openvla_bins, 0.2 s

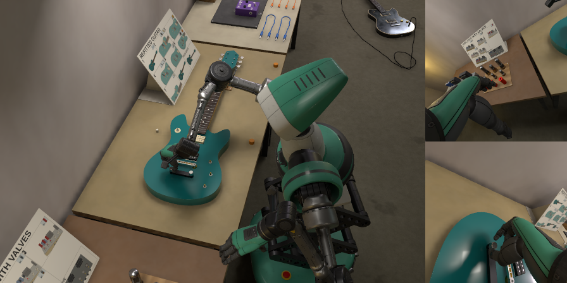R -166 104 1703, 2 67 75, -72 -51 48, 11, tips 15 30 124, 15 67 125, 6 45 63, -10 43 56, -22 42 51. L 91 320 1254, 3 68 74, 100 -7 3, 96, tips 15 12 123, 21 -106 124, 4 -106 125, -13 -107 122, -28 -104 102. Base. Camera 1400, -3 -68 -74

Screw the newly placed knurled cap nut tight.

128 128 129 126 68 60 37 128 128 128 128 127 128 128 127 132 128 127 130 128 127 131 128 128 128 128 128 128 255 128 128 128 128 128 128 128 128 128 128 128 128 128 128 128 128 128 128
